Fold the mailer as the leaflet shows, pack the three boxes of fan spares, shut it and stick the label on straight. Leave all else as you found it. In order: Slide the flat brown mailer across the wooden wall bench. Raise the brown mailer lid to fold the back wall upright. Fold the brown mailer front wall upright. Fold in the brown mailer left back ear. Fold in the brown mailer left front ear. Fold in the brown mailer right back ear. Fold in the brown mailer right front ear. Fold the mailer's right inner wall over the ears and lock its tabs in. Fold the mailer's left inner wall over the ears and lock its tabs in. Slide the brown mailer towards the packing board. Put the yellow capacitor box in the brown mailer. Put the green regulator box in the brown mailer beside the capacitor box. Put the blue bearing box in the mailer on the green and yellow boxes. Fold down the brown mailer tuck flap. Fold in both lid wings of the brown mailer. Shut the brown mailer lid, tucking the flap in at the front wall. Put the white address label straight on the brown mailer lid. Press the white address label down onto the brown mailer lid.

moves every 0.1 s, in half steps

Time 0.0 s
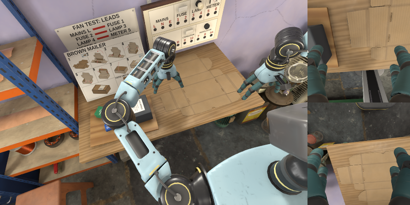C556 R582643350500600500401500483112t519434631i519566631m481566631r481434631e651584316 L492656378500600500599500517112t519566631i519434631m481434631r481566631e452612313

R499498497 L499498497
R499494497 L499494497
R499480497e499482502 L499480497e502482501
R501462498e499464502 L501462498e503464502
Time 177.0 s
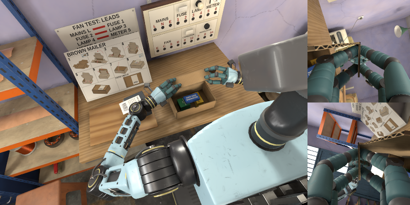C556 R539650385402490517494597524000t519494629i519507628m481507628r481495627e651641329 L502650375582491557506403476000t519507630i519495630m481494631r481506630e431651273

R499488509455500488500t500522486i500472480m500473481r500526481 L496490507455500488500t500477486i500532475m500535473r500466474
R499488509455500488500t500508496i500490495m500490495r500510495 L496488507455500488500t500492496i500512493m500514493r500487493
R500488507455500488500t500499500i500501500m500501500r500499500 L497488505455500488500t500501500i500499500m500499500r500501500
R499488509455500488500t500497500i500503500m500503500r500497500 L497488508455500488500t500503500i500497500m500497500r500503500
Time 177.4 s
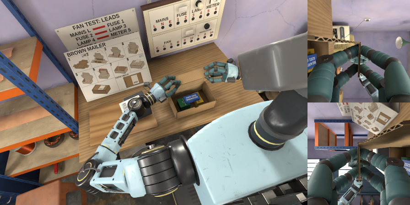C556 R538648387402501518501600498000t519493629i519507629m481508629r481494628e653632333 L502648377582501558499400502000t518508630i519494630m481493631r481507631e425643275

R498486511456500486500t500497500i500504500m500503500r500497500 L496486510455500488500t500504500i500495500m500495500r500505500
R498486511456500486500i500503500 L495486511457500489500t500507500i500491500m500491499r500508500
R497484512458502487500i500501500m500501500 L495484511457500489500t500508500i500492501m500492500r500508500
R497486512458502487500m500499500 L495486511457500489500t500504500m500495500r500505500
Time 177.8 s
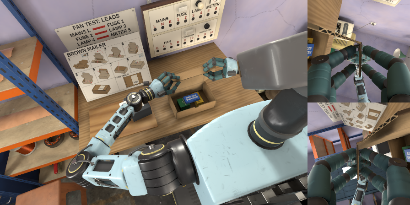C556 R538646389402513516508596472005t519490630i519511629m481511629r481490628e654624338 L501646379582510556492404528012t519515631i519487630m481486631r481514631e421634280

R504484512460500489500t500494500i500504501m500504501r500494501 L489484510460500489500t500505500i500494500m500494500r500506500
R542480520472500492500t500492501i500507501m500506501r500490502 L454480494474500493500i500495500r500504500
R580478527484500495500t500492501i500508502m500508502r500488503 L419476482485498498500
R585482526484502492500t500495501r500494502 L412482477483496501500
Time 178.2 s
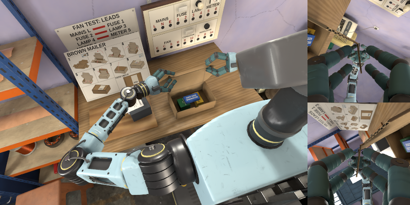C556 R544643393403521513513588455016t519483630i519516630m481515629r481483629e656617338 L494643379582516554487412545023t519520631i519481631m481481631r481520631e418627279

R567488521477504488500i500504501m500504501 L431490485473496502500
R542498520469506482500m500503501 L453498496463494502500
R529506521464506479500 L465504503457492504500
R521508518460506477500 L472506506455492504500
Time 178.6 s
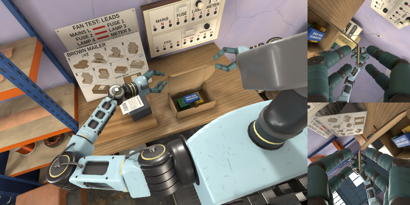C556 R553642396406532511519578440022t519481631i519519631m481519631r481480631e657613335 L484642377580528553486422561024t519520631i519480631m481480631r481520631e416621276

R520506517460506474500 L473508504452492505500
R520506517460508474500 L475508503452492505500
R520506517460508474500 L475508503452490505500
R520506517460508477500 L475506505453490503500e501480529
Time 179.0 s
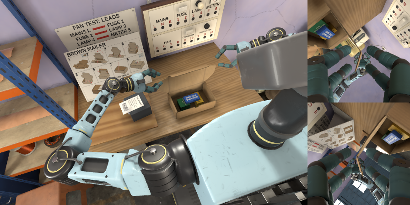C556 R556644399411546506526560425023t519481631i519519631m481520631r481480631e655613339 L480644378577542547485439578024t519520631i519480631m481480631r481520631e416618279

R519508519460506477500 L475506505453490503500e503486535
R519508519460506477500 L475506505453490503500e504484538
R520508517461506475500e472494539 L475508505452492505500e507492540
R520506517461508475500 L473508504452492505500
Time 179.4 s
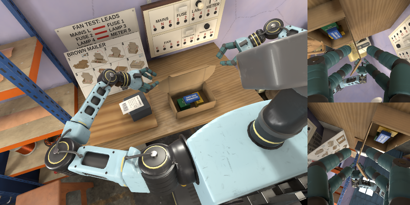C556 R560646403420559495530533410023t519481631i519519631m481520631r481480631e651613345 L475646379574557536480467592024t519520631i519480631m481480631r481520631e416615285

R520506517461508475500 L475508505452492505500
R520508517460506474500 L475508505454490506500
R515506517461506475500 L479504508455490504500
R492494512468506480500 L499494513462492504500
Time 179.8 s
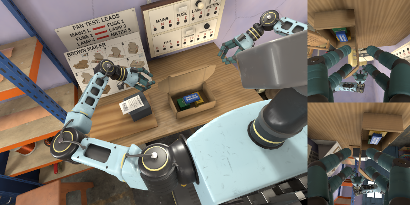C556 R564647406429568483529506404023t519481631i519519631m481520631r481480631e645612352 L471648380571567522476494597024t519520631i519480631m481480631r481520631e418614293

R472482506476504485500 L520482520470494502500
R469482499487502491500 L525480516
R482488498
hold
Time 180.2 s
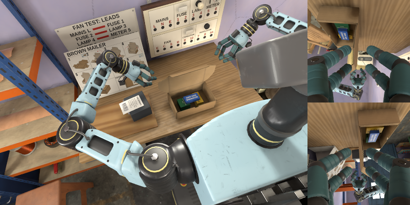C556 R560645407433571476527493404023t519481631i519519631m481520631r481480631e640612357 L473645383569570514473507596024t519520631i519480631m481480631r481520631e421613300

L500498496500500500500
R499498497500500500500
hold
R498502496502500501500t500503500i500497500m500496500r500504500 L504504498502500501500t500496500i500504500m500504500r500496500
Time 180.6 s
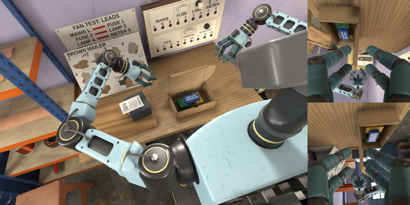C556 R560645407433571476527493404023t519481631i519519631m481520631r481480631e640612357 L473645383569571514473507596024t519520631i519480631m481480631r481520631e421613300

R487518480512500503500 L521518490512500503500t500493498i500511496m500512496r500488496
R474536462522500507500i500496499m500495498r500504499 L542534482522500507500t500497500i500503500m500504500r500496500
R465546459520500506500t500512495i500480492m500480492r500518493 L553544484520500506500t500490496i500516494m500516494r500484494
R458546469514500504500t500504499i500493498m500493498r500506498 L553546496512500503500t500502501i500497501m500497501r500502501
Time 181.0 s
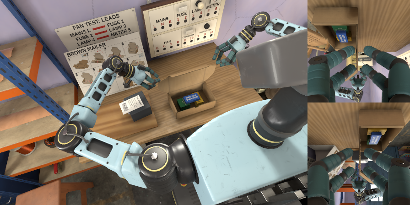C556 R556650403432571483527502404012t519485630i519514630m481513629r481486629e643613354 L479650381567571521473498596011t519514630i519487629m481488629r481512629e420614296

R454548480t500511496i500483493m500483493r500517493 L548548507t500491497i500513495m500513495r500487495
R455546488t500494503i500509504m500510504r500492504 L544546514t500505502i500492503m500492503r500508503
R468532491i500510504r500491504 L530532509t500503502i500494503r500507503
Rt500492503i500513505m500512504r500488505 L517518504i500490504m500490504r500510504
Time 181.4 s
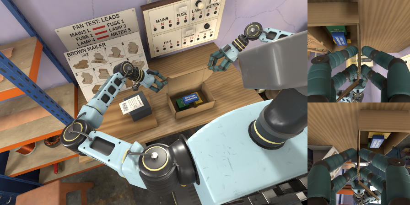C556 R549657400431571484527505404007t519487630i519510629m481511629r481488629e641616355 L487658383567571522473496596009t519514630i519488629m481488629r481512630e422617300

Rm500506502r500494502 Li500495502m500495502r500505502
Rt500504500i500497501m500497501r500503501 Lt500496501i500503501m500503501r500496501
Ri500495500m500496500r500505500 Lt500495500i500505500m500505500r500494500
Rt500505500m500495500 Lt500494500i500505500m500506500
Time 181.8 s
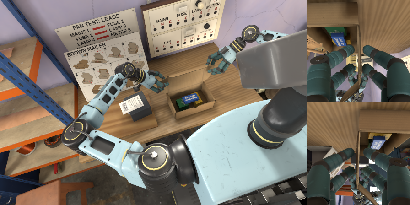C556 R548658400431571484527505404011t519487631i519514631m481514631r481486631e641616355 L487658383567571522473496596010t519513632i519487631m481486631r481513632e422618300

Rt500505500i500494500m500495500r500506500 Lt500494500i500506500m500506500r500494500
Rt500505500i500495500m500495500r500505500 Lt500494500i500505500m500506500r500494500
Rt500505500i500495500m500495500r500505500 Lt500494500i500505500m500506500r500494500
Rt500505500i500495500m500495500r500506500 Lt500498499i500502499m500502499r500497499
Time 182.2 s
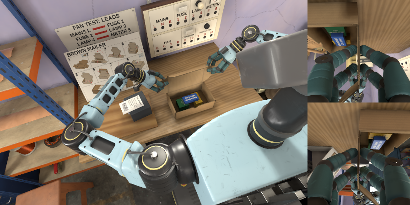C556 R548658400431571484527505404001t519492631i519509631m481509631r481491631e641616355 L487658383567571522473496596000t518507632i519491632m481491632r481508632e422618300

Rt500505497i500491496m500492496r500509496 Lt500487493i500520489m500520489r500480489
Rt500517490i500473483m500475484r500526484 Lt500476484i500536474m500535474r500465474
Rt500527481i500460466m500462468r500539467 Lt500470477i500543461m500543461r500458461
R499498497500502500500t500529478i500458461m500459463r500542462 L499498497502498501500r500459462
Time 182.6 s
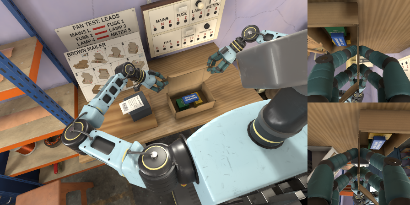C556 R548658400431571484527505404000t519494630i519507631m481506630r481493631e641616355 L487659383567571522473496596000t518505630i519492631m481493631r481506631e422618300

R502498494499516502500t500528479m500460464 L503498492503484499500t500472479i500542462
R500498488499532502500i500459462 L505498489501468498500r500460463
R501498484501544503500t500528480 L507498485501458498500m500541463
R500498481501548503500i500459463r500540463 L508498484501454498500
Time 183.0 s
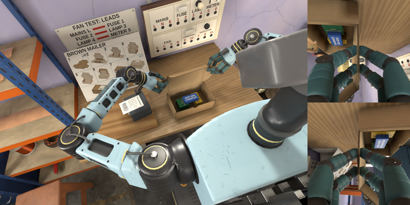C556 R548658399429570495512505401000t519494630i519506630m481506630r481494630e645615352 L488659383563570532459495591000t519505630i519493630m481493630r481505631e420617295

R499500483499548502500 L510500485501452498500
R499500483499548502500 L511500486501452498500
R498500485499548502500 L511500486500452496500
R497500482501548503500 L511498486500452496500e496488488
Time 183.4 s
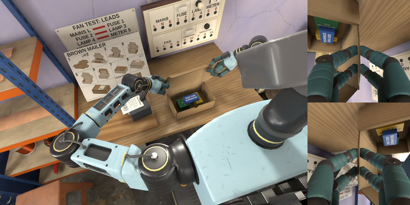C556 R548658397430570515483504402000t519494630i519506630m481506630r481494630e650613346 L489659381552570549435495576000t519505630i519493630m481493630r481505631e418615290

R496500483500548504500 L511498486502452497500
R496500483500548504500 L512500489501452498500
R495500485498548503500 L514500490501452498500
R493500486499550502500 L514500493502450497500
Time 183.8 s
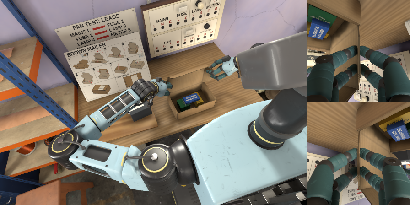C556 R548659395435569532459504409000t518494630i519506630m481506630r481494630e652613344 L490659379539569561418496557000t518505630i519493630m481493630r481505630e417615289

R490500489501550503500 L515498495502450497500
R489500491500550504500e479510525 L517498496502450497500
R489500491500550504500 L515498498502450497500
R488498490500550504500 L515498498502450497500
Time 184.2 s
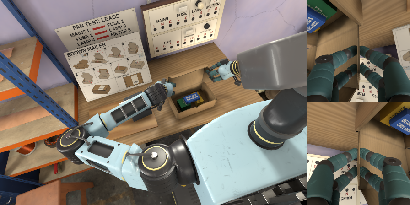C556 R546659393448568552431503427000t518494630i519506630m481506630r481494630e649615347 L492659378518568571404497527000t518505630i519493630m481493630r481506631e420619295

R487498487501548503500 L515500498502450497500e534524562
R487498487501548503500 L515500498502450497500
R487500487501548503500 L517500496501450498500t501472480i500541463r500458461
R489500488501546503500 L514500497499452497500
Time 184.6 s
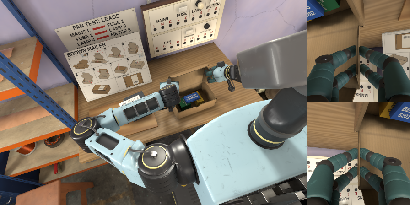C556 R545658392462568563415502447000t518494630i519506630m481506630r481494630e641619355 L494659378501567574400499503000t518505630i519493630m481494630r481507631e426623305

R492500490501534503500 L509500496499464497500
Lm500539465r500457460
hold
hold
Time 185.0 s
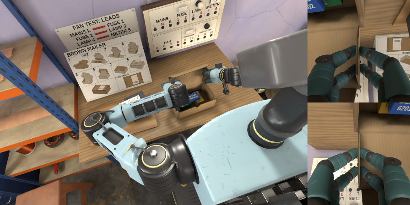C556 R544658391473567569407501463000t518494630i519506630m481506630r481494630e635622359 L496659378489567574401499485000t517505630i519493630m481494629r481507631e430625311

hold
hold
R506500502500486500500 L494498501497510501500
R510500504501472498500 L490498501497524501500
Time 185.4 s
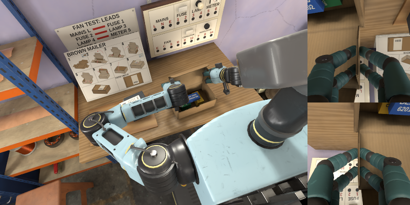C556 R544659392470568567409501459000t518494630i519506630m481506630r481494630e635622358 L495659378491567574401499489000t517505630i519493630m481494629r481507631e430625310

R512500503501462498500 L487498499499534502500
R512498503501460498500 L485498498499538502500t502472480m500539467r500457459
R511498505501458498500 L485498498499538502500
R513498506501458498500t500522487i500466474m500467475r500533475 L487498499499540502500t501478486i500534475m500532477r500464472
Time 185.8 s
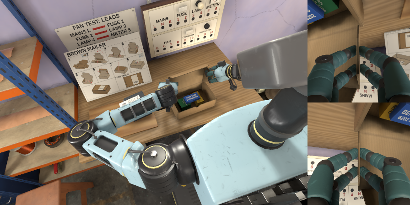C556 R545659392456568559421502439000t518494630i519506630m481506630r481494630e644618352 L493659378508567574401498512000t518505630i519493630m481494629r481507631e423622301

R513498506501458498500t500508496i500487493m500487493r500513493 L487498499499540502500t500492496i500513493m500512494r500486493
R512498508501458498500t500499500i500501500m500501500r500499500 L487498501499540502500t499501500i500499500m500499500r500501500
R509498508501458498500t500497500i500503500m500503500r500497500 L487498501499540502500t500503500i500497500m500497500r500504500
R513494506502460501500t500500499i500500499m500501500r500500499 L485492498499540502500t500500499i500499500m500500499r500501500
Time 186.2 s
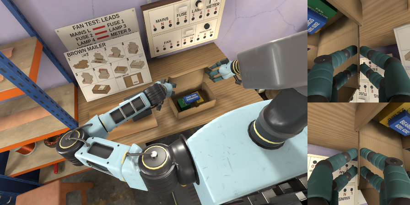C556 R547659393445569548437503423000t518492630i519509631m481508630r481491631e650614346 L492659378522568570406497533001t518508631i519491631m481492630r481509631e419619293

R533468490502470501500t500499500i500501500m500502500r500499500 L476468475500530500500t500501500i500498500m500499500r500502500
R554446475500478500500t500491500i500510500m500509500r500491500 L466444450500522500500t500509500i500491500m500491500r500510500
R558450476499478497500t500483501i500517500m500515500r500486501 L461450449499522502500t500517500i500485500m500483500r500514500
R547474490500472496500t500486501i500514500 L464474467498530503500t501515500i500488500m500483500
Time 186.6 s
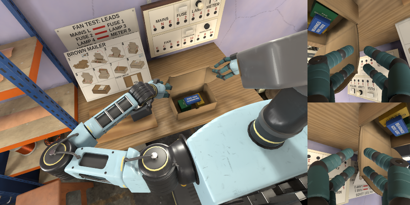C556 R555651390438569537452504412022t518481631i519519631m481518631r481482631e657609337 L486652371534568564414496550021t518519630i519481631m481481630r481518631e416613281

R531502515499464494500t500493501i500507500m500508500r500492500 L464504496497538505500t501508501m500492501
R523520531500458493500 L464522515494542506500
R518528535500454493500 L467528522496544507500m500502501
R517528532502454494500 L469528518497546505500t500499500
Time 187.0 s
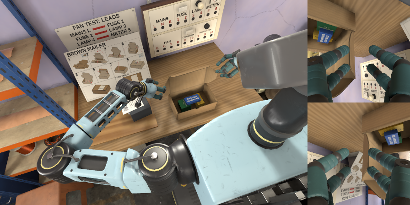C556 R559654395434571523472505404030t518477631i519523631m481523631r481477631e657610337 L481655373545571554427495568031t519524631i519477631m481476631r481523631e415612279

R517528530500454493500 L470528517498546506500
R517528530500454493500e472508544 L468528517498546506500
R516530531500454493500m500499500 L469530518496546507500e508506543
R516528534502454494500 L470530521496544507500e511506550
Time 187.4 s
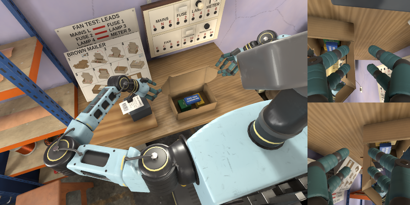C556 R562660400433574501504505400030t518477631i519523631m481524631r481477631e652611344 L475661377557574536451495587030t519523631i519477631m481477631r481523631e416614284

R516528534503456492500 L471528519496544507500e515510555
R515528529502458494500 L472526518498542506500
R510518518502470494500 L482518510500530504500
R505508508 L491508504
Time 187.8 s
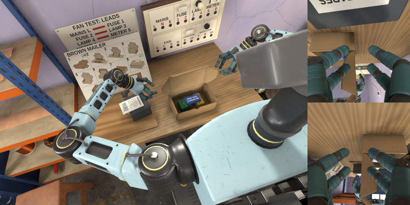C556 R564665405437576486526505404030t518477631i519523631m481523631r481477631e646614351 L471665379561576521472495596030t519523631i519477631m481477631r481523631e419616293

R502500501501496498500
hold
hold
R476500485494500498500 L529500499494500498500
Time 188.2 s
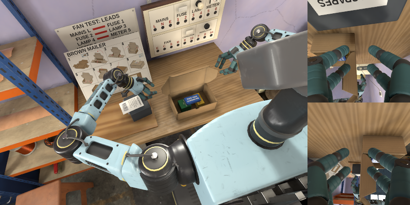C556 R564665405437576486527505404030t518477631i519523631m481523631r481477631e645614352 L471665379561576521473495596030t519523631i519477631m481477631r481523631e419616293

R453500473490500496500 L556500502489500498500
R439500466 L570500502
R439498468 L568498505
R443498471 L564498503
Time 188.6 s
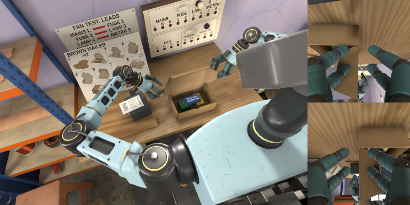C556 R554665400438577483527500404030t518477631i519523631m481523631r481477631e642614355 L482665380561577518473500596030t519523631i519477631m481477631r481523631e421617298

R445498472 L562498504
R443498473 L561500505
R443498478t500501500i500499500m500499500r500502500 L560500510t500499500i500501500r500499500
R444500483m500501501r500501500 L555500514
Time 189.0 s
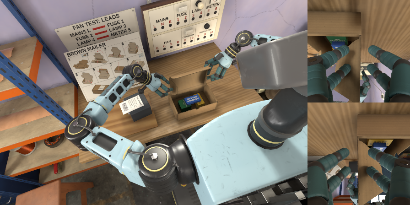C556 R546665397439577483527500404029t518477631i519523631m481522630r481477631e639615357 L491665381561577517473500596030t519523631i519477631m481478631r481523631e423617303

R451500488 L547498516m500499500
R467500493 L531498510
L516498505
hold
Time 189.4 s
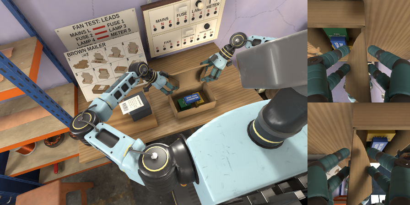C556 R539665395438577483527500404028t518478631i519522631m481523631r481478631e635615360 L497665384562577517473500596028t519522631i519478631m481477631r481522631e426618307

Rm500499500 Lr500499500
Rt500506498i500491498m500490497r500509497 Lt500494498i500508498m500509498r500490497
Rt500514495i500480493m500478492r500521492
R498498499t500521491i500470486m500468485r500531485 Lt500494498i500508498m500509497r500490497
R499498497t500515494i500479490m500475489r500524489 L501500498t500495499i500507498m500510497r500491497
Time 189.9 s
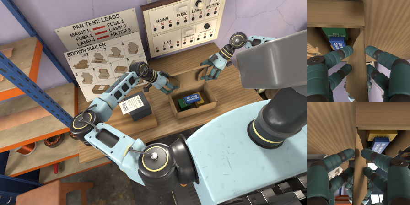C556 R539665395438577483527500404001t518490627i519507626m481511628r481489627e635616360 L498665384562577518473500596016t519517629i519484629m481481630r481517630e426618307

R499498497t500509497i500487494m500482492r500518492 L501498498t500495499i500506498m500510497r500491497
R499498497t500504500i500494498m500491497r500512496 Lt500495499i500506498m500511497r500490497
Lt500495499i500506498m500512497r500489497
Rt500507498i500489495m500486494r500515493 L501500498t500494498i500507498m500512496r500489496
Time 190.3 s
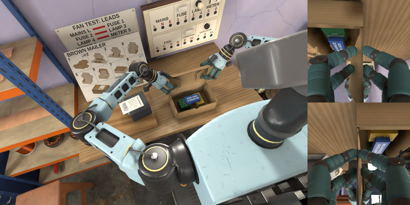C556 R539665395438577483527500404000t518491628i519506626m481509628r481491628e635616360 L498665384561577518473500596005t519512628i519491627m481486629r481512629e426618307

R499498497t500509496i500486493m500483491r500517491 L503500499t500494499i500507498m500512496r500489496
Rt500513493i500480488m500477486r500523486 Lt500494499i500507498m500512496r500488496
R497498498t500514492i500479487m500475485r500524485 Lt500495499i500507498m500513495r500488495
Rt500512493i500481488m500477486r500523486 L504498498t500494498i500508497m500513495r500487495
